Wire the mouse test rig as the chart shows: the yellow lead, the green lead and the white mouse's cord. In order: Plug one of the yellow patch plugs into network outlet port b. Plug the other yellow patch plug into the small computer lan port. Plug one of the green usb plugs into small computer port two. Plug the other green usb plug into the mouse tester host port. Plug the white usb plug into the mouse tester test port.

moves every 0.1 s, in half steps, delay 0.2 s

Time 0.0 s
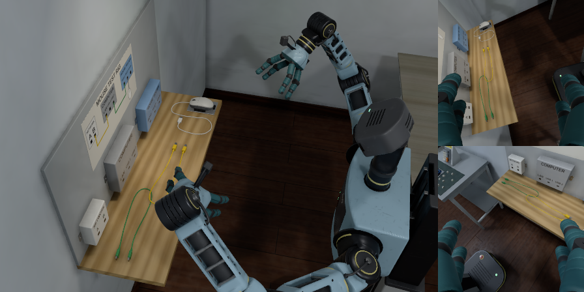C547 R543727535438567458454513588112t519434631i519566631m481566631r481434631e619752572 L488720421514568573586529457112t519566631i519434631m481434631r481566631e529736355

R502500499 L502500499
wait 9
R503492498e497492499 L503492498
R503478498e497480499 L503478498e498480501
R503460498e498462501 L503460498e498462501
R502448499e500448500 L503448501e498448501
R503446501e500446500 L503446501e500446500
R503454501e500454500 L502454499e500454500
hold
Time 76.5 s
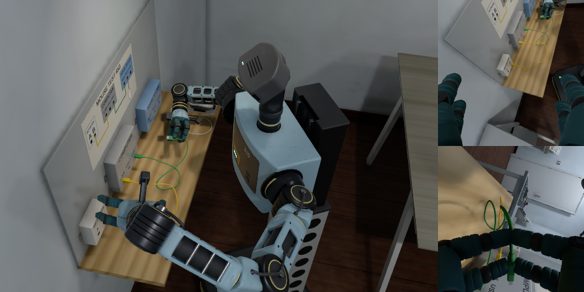C547 R465811553500522403530407479000t519495608i519506608m481509608r481491608e538786589 L454709399470567567595529514112t519566631i519434631m481434631r481566631e524726368

R475526598472532473500
R475526593473532475500e464506511
R475522586475528478500
R471518564481522484500
R469510543
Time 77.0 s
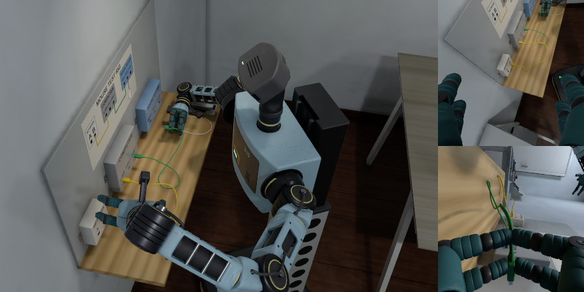C547 R458816574480503402508400495000t519495608i519506608m481509608r481491608e531789590 L454709399470567567595529514112t519566631i519434631m481434631r481566631e524726368

R477506523
hold
hold
R499498503502502499500
hold
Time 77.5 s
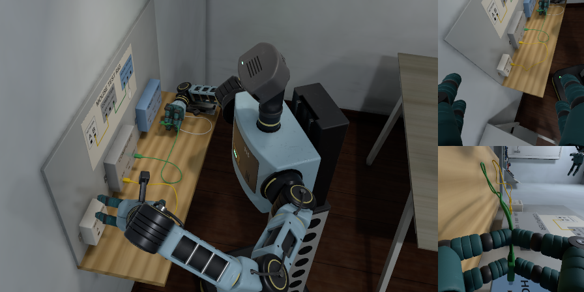C547 R454818579475500403504400499000t519495608i519506608m481509608r481491608e526789591 L454709399470568567595529514112t519566631i519434631m481434631r481566631e524726368

hold
R502500499
R496500501
R482500503
R470500506498498501500
R462500509
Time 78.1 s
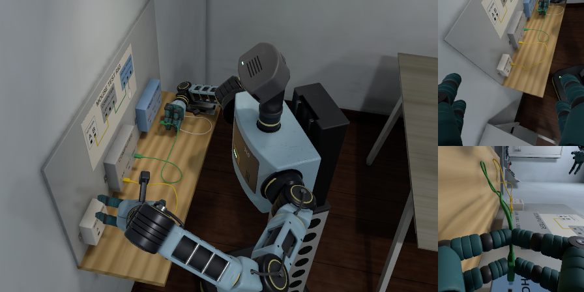C547 R454818579474500403503400499000t519495608i519506608m481509608r481491608e526789591 L454709399470568567595529514112t519566631i519434631m481434631r481566631e524726368

R467500508
R475498505
R484498501
R492498498
R493498497
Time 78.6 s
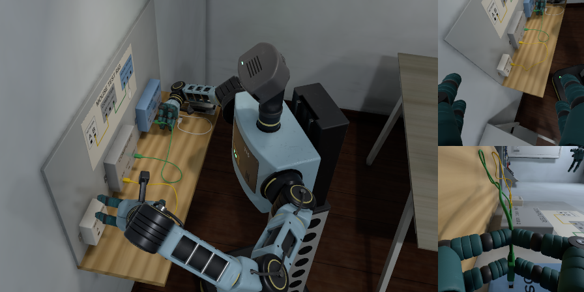C547 R447818581475499403503400500000t519495608i519506608m481509608r481491608e519790592 L454709399470568567595529514112t519566631i519434631m481434631r481566631e524726368

R495500496
R493500497
R493500497
R493498497
R492498498
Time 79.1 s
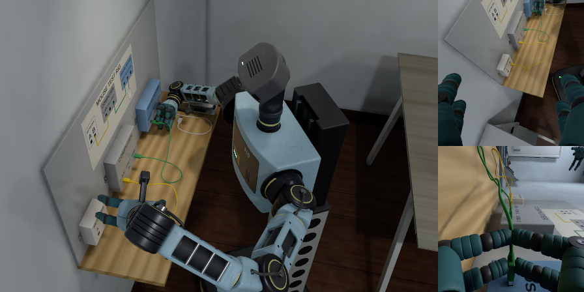C547 R446818580475500403503400500000t519495608i519506608m481509608r481491608e517790592 L454709399470568567595529514112t519566631i519434631m481434631r481566631e524726368

R488498501
R485500503
R482500505
R479500505
R479498505
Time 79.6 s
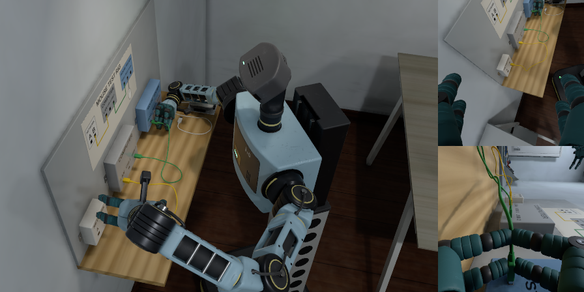C547 R444818580475500403503400500000t519495608i519506608m481509608r481491608e516790592 L454709399469567567595529514112t519566631i519434631m481434631r481566631e524726368

hold
hold
hold
hold
R493500500
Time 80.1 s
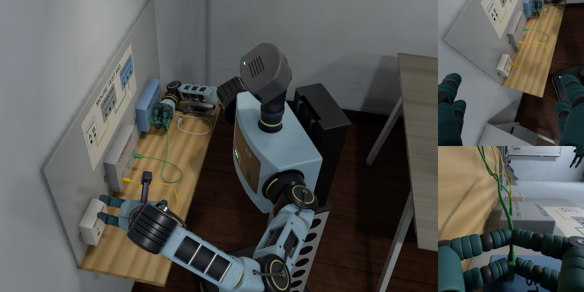C547 R443818581474500403503400500000t519495608i519506608m481509608r481491608e514790592 L455709399469567567595529514112t519566631i519434631m481434631r481566631e524726368

R497500499
R502500499
R506500498
R506500498 L498500501
hold
hold
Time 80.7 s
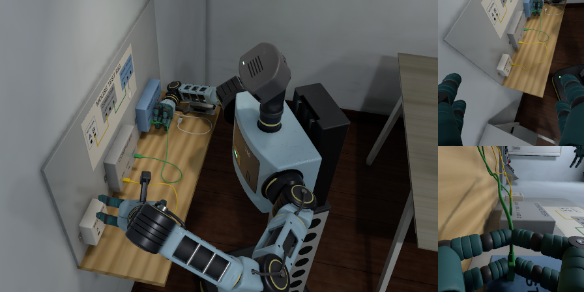C547 R443818581474500403503400499000t519495608i519506608m481509608r481491608e515790592 L454709399469567567595529514112t519566631i519434631m481434631r481566631e524726368

hold
Ri500483484m500482484
R504498499t500505494i500489490m500488489r500512490
Rt500493499i500503498m500501497r500499497
Rt500485501i500514501m500511501r500489501
Rt500485502i500517502m500512501r500487501
Rt500486502m500512502r500487502
